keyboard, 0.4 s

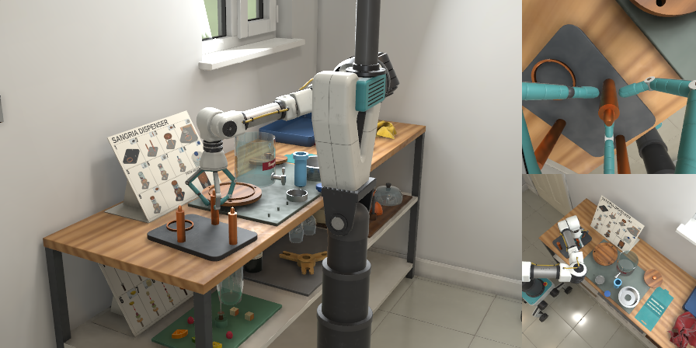R -147 790 1950, 0 100 0, 95 0 -30, 33, tips 0 -23 167, 20 11 167, -20 12 168. Base. Camera 846, 0 32 95, 100 1 0

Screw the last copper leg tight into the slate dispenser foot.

> x9 thumb 0 5 1 index -4 -2 1 middle 4 -3 1
